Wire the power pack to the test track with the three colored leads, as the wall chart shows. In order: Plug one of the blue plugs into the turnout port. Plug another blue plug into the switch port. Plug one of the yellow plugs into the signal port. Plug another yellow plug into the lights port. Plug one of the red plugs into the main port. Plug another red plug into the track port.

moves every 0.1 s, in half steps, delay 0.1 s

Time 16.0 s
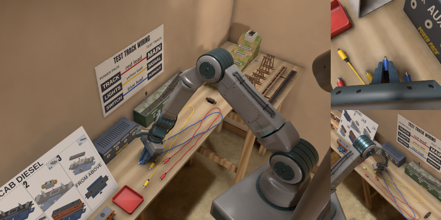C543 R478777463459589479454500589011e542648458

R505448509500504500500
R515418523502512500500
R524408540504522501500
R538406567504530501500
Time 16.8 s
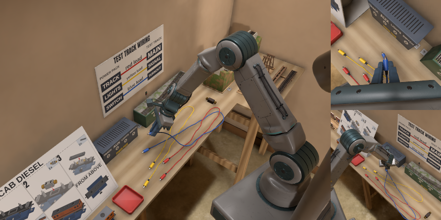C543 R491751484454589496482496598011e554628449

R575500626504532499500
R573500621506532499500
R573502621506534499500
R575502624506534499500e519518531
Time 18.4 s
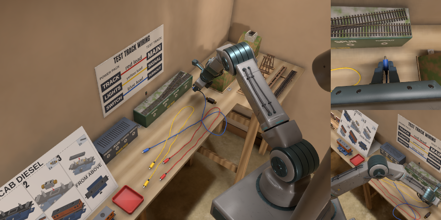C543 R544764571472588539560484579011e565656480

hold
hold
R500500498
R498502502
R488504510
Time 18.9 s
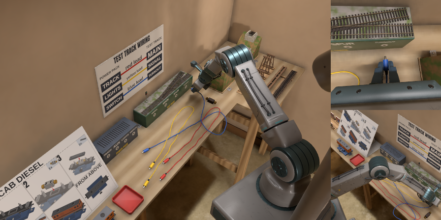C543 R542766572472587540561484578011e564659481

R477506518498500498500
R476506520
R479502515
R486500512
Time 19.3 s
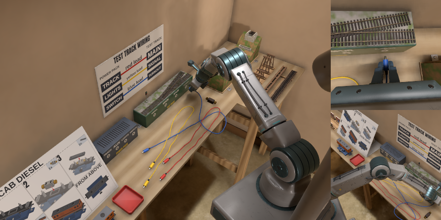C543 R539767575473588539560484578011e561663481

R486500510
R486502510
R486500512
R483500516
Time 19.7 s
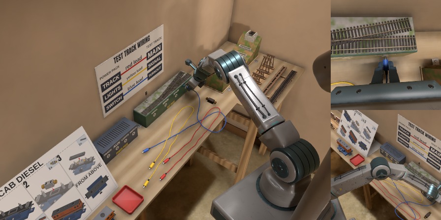C543 R536767577473588539560484578011e559666481

R483502516
R486502514
R490502511
hold
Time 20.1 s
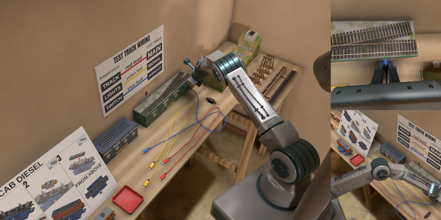C543 R535767578473588538560484578011e558668482

hold
R497500504
R502500498
R503500496
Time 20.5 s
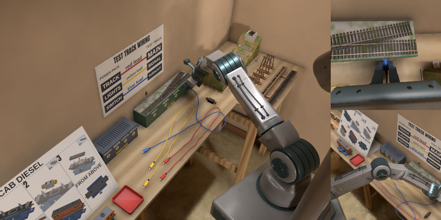C543 R535767578473588539560484578011e558668481

hold
hold
R498500498
R498500500500498500518
hold
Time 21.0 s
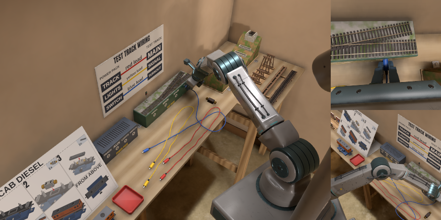C543 R535767578473588540561484578011e559667481

R498500500
hold
R502496498
R511480492
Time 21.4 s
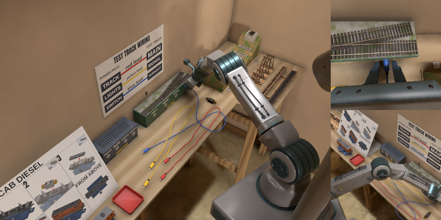C543 R534767578472588540560484578029e559667481

R517460484
R512438474498492500500
R496432461498482502500e508436473
R470450432496472501500e503436468
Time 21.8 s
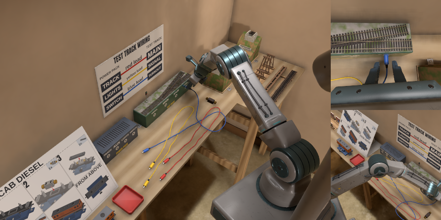C543 R537758574471588538557484581029e561660479

R445474404494464499500
R430490385494458499500
R428496381494456499500
R429500379494456499500
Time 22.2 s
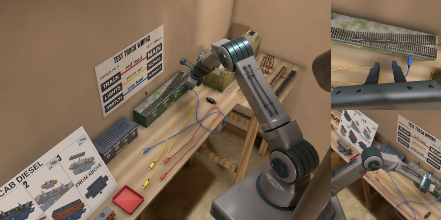C543 R526753555463589527535487593029e561647472

R429500379494458499500e485468465
R429500379494458499500e481474467
R429500379492458499500e479478466
R431500379492458499500e479482468
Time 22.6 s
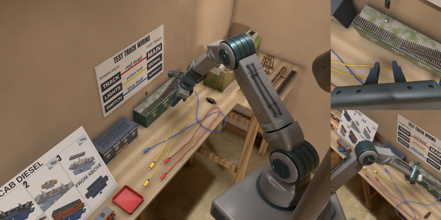C543 R511753530458590511505490599029e559640465

R431500379492458499500e477486470
R431498379494458501500e473488469
R432500380494456501500
R434506382494456499500
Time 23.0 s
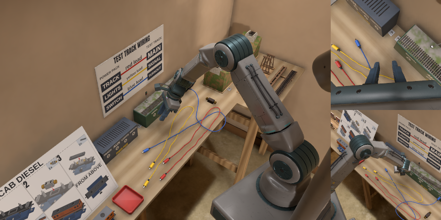C543 R496753505457590494476495597029e554636459

R439512389494458499500
R449526405494462499500
R460540425496468497500
R474542449496476497500
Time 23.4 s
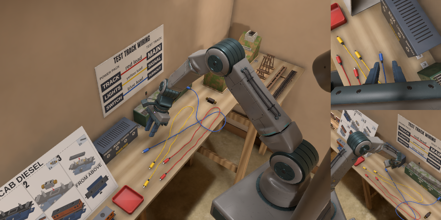C543 R484757484462590479449499586029e548637454

R483536467498482500500
R492518487
R499508496
hold
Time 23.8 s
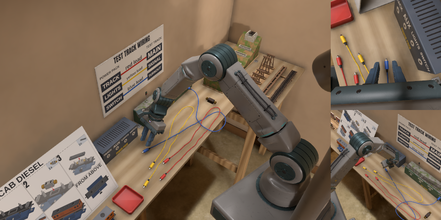C543 R481763478465590474440500580029e543643455

hold
R502522502500500500495e491516505
R504544503e486530512
R504554503
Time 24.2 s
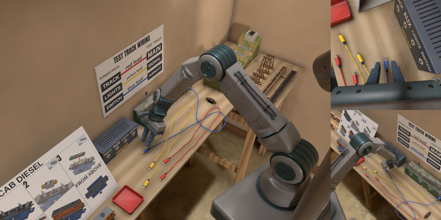C543 R481766478465590474440500580024e543644455

R503546505
R502538502
R500532500
R500520500
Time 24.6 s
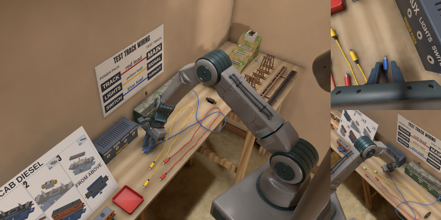C543 R481775479466590474440500580024e540650459

hold
hold
R502502500498500500475
hold
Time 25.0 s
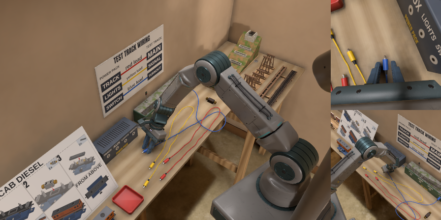C543 R481777479465590475440500580022e540652460

hold
hold
hold
R500502500500500498500
hold
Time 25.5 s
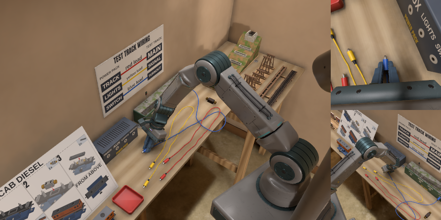C543 R482777479465590474440500580011e540652460

hold
R500480500500506500500
R500462500500514500500
R498456502500528500500
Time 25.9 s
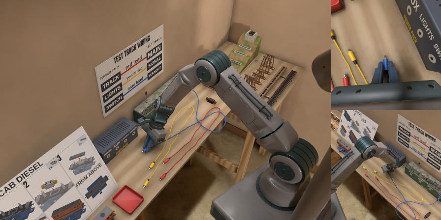C543 R481775479465590475443500582011e540651459

R497466506500542500500
R497470508500554500500
R499470508500560500500
R498468510500564500500e505462466
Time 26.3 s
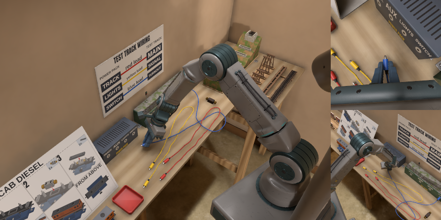C543 R481767480459590487471500596011e544643456

R498470510500564498500
R498470510498564498500
R500472510500564500500
R504484515500564500500
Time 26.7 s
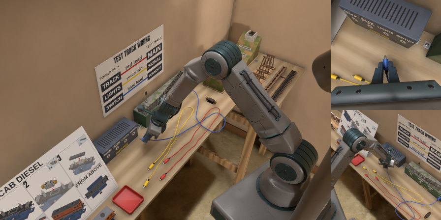C543 R481761482457590506517501599011e544636448

R503498519500560500500
R497516520500552500500
R495528519500542498500
R489534516500526498500
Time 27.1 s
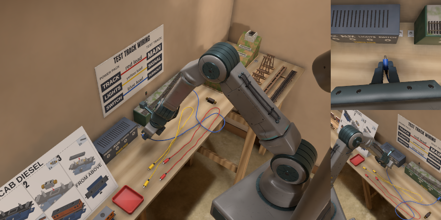C543 R481761486463590523554501584011e541634442

R484528514500512500500
R490518511
hold
hold
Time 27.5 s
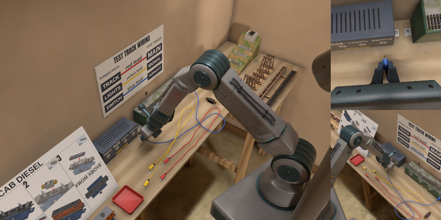C543 R479767488465590526561501579011e535640441

hold
hold
R486504510500502500500
R470508520
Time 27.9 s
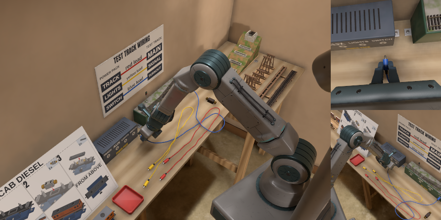C543 R479766488465590526561501579011e535640441

R467508519500500498500e450534449
R477504517e463526464
R486500512e479518480
R486498512e487512492
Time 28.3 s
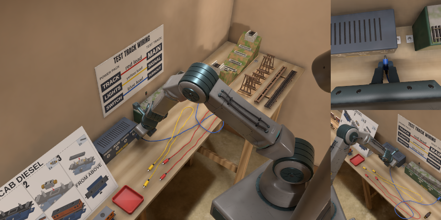C543 R473767492465590526561501579011e526645433

R486500510e489514494
R486498510e489512494
R485500516e490514496
R483500517e490514498
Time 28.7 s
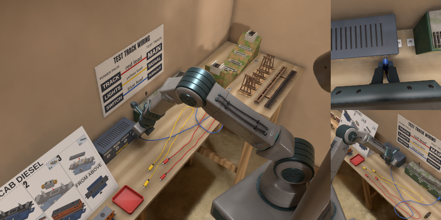C543 R471767493466591525561501579011e524648431

Re494512501
hold
hold
hold
R497500504
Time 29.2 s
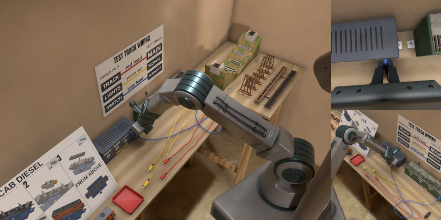C543 R470767494466591525561501579011e523650430

R502500498
hold
hold
hold
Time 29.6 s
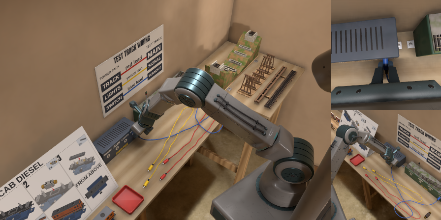C543 R470767494465590526561501579011e523648431

hold
R504498499
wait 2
R504498501
R502498500500502500519
hold
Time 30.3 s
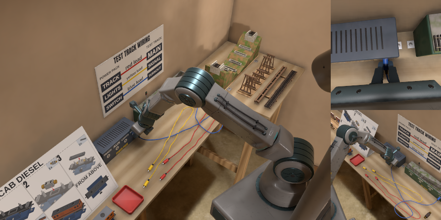C543 R470767494465590526561501579011e524648431

hold
R500500500
R502498498
R511480492
R519460483500496500500
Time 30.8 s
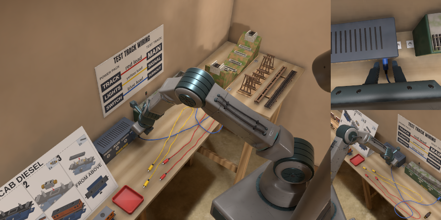C543 R470767494465590526562501579030e524648430

R520448475500482500500
R519452471500466500500
R518468462500448500500
R516486450500436500500
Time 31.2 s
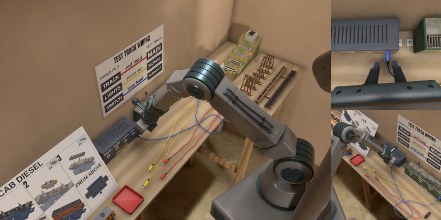C543 R474758489463590522552500585030e531639431

R518496440500430502500
R520498438500428502500
R522498439500428502500e525490522
R524498437500428500500e515494510
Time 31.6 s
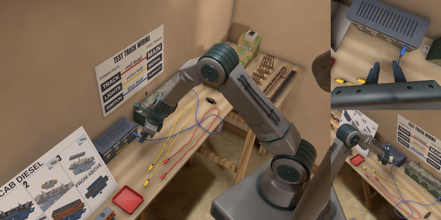C543 R478757478457590503508500600030e541633440

R524500437500428500500e511498510
R526502439498428500500e506500511
R525508445498430500500e498508510
R522516449500432500500e492514511
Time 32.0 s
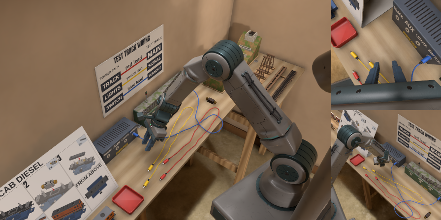C543 R482757466461590482457500590030e543632442

R521522459500438500500e486520510
R515524468500446502500e484522512
R512522478500460502500
R508516485500472500500
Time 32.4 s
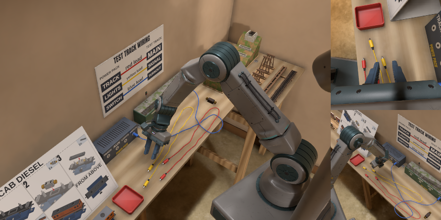C543 R486761457473590467422500563030e541635444

R505508493
hold
R500500500500500500500
hold
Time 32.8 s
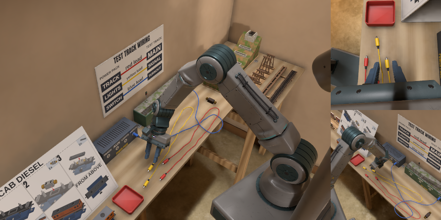C543 R487763455477590464415500553030e540637445

R500504502500500500492
R498524502500496500500
R495544503500492500500
R495552503498492500500
R496546501498494500500
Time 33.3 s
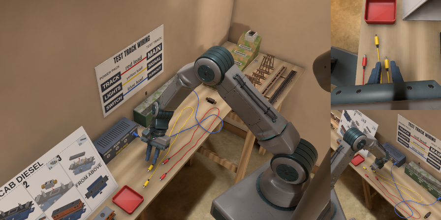C543 R487768455478590463414500550022e538641447

R500540500
R500532500
R500520500
hold
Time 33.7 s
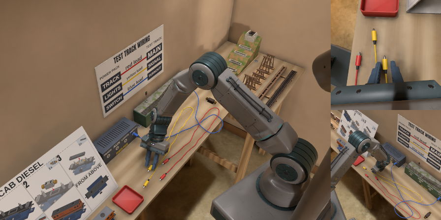C543 R487776455480590461412501548022e535648451

R500502500
R500502500500500500478
hold
hold
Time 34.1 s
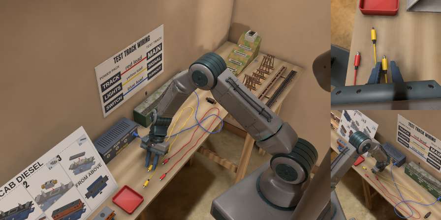C543 R486777455480590462412500548020e535649451

hold
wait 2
R501476504500506500500
R503450509502514500500e517458481
R504428523502532500500e532440477
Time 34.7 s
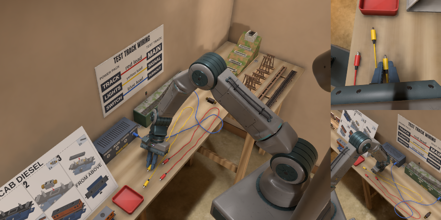C543 R486776456479590462413501549011e536647451

R506426535502548502500e542436478
R509432554500562502500
R515444567502570500500
R521466584502572500500
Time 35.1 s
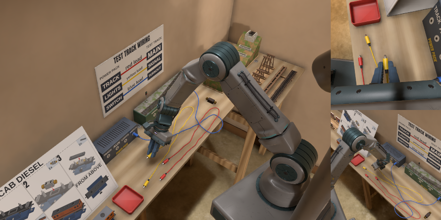C543 R488761462467590471432499573011e544635447

R525484595502572500500
R529498606502572500500
R531500608502572500500e514498512
R533500607504572499500
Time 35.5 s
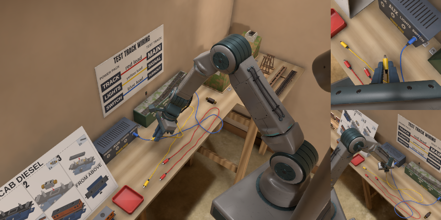C543 R493756481457590492478498597011e551631449

R534500605504572499500
R536502605504570501500
R536508601502568500500
R525526583502562498500
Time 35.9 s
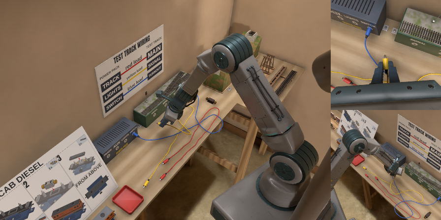C543 R501757503459590516528495596011e552632451

R510542560502550498500
R498548540502530498500
R490538525502514500500
R488522512
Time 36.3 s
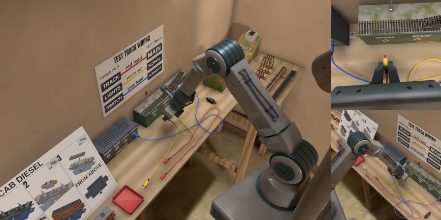C543 R504764517468590530560494580011e547639454

hold
hold
hold
hold
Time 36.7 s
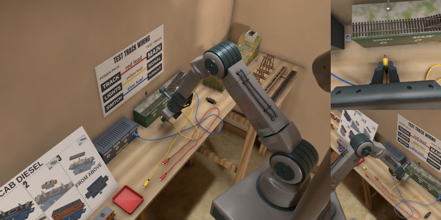C543 R502766518468589531561494579011e546641457

hold
R498500500
hold
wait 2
R488502510498500500500
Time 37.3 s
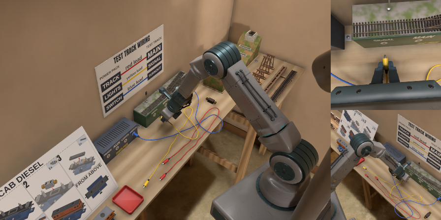C543 R502766518468589531561494579011e546641456

R474506520
R472506520498500498500
R479502515
R486498512
